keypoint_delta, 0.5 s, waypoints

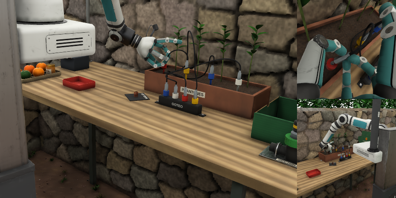R 102 316 1468, 90 44 -4, -27 47 -84, 8, tips 0 -14 133, 89 -29 145, 6 8 131, -7 10 131, -89 -29 146. Base. Camera 476, 1 33 95, 100 -4 0

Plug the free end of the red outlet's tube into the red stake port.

R490492510494512500498506515t500509493i500500500m497495496r503495497l500500500
